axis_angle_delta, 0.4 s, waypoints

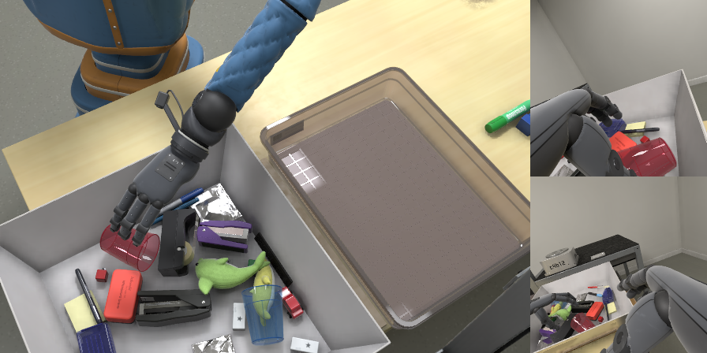R 575 -27 276, -12 79 -59, 98 20 6, 96, tips 17 -13 122, 29 106 124, 6 107 125, -18 107 121. L 626 295 120, 30 -31 -90, -90 22 -37, 82, tips 17 2 124, 28 -96 125, 6 -96 125, -17 -97 121. Camera 1028 590 998, -51 -10 -85, -23 97 3

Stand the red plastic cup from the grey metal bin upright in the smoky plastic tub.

right position: 0.0 0.0 0.0; rotation: 0.50 -0.86 0.08 0.1
left position: 2.6 -1.6 -8.3; rotation: 0.85 0.01 0.53 0.6; gripper: 8.2; thumb: 0.0 0.1 0.0; index: 0.0 0.0 0.0; middle: 0.0 0.0 0.0; ring: 0.0 0.0 0.0
